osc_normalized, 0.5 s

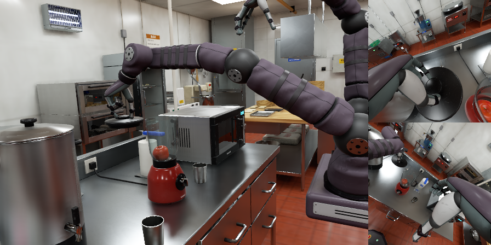R 410 -63 687, 0 0 -100, 100 0 0, 114, tips 15 -24 137, 21 109 141, 4 109 141, -13 110 136, -28 111 118. L 833 250 390, 6 -20 -98, -96 -26 0, 29, tips 16 -9 140, 15 -69 140, 7 -37 65, -9 -37 57, -23 -35 52. Camera 65 1056 537, 52 -84 -17, -86 -51 -6

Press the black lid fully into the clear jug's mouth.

[-0.002, -0.002, 0.000, 0.000, 0.000, 0.000, -1.00, 0.000, 0.000, 0.000, 0.000, 0.000, 0.000, 0.000, 0.000, 0.000, 0.000, 0.000, 0.000, 0.000, 0.000, 0.000, -0.218, -0.623, 0.208, 0.000, 0.009, 0.088, 0.75, 0.000, 0.000, 0.000, 0.000, 0.000, 0.000, 0.000, 0.000, 0.000, 0.000, 0.000, 0.000, 0.000, 0.000, 0.000]
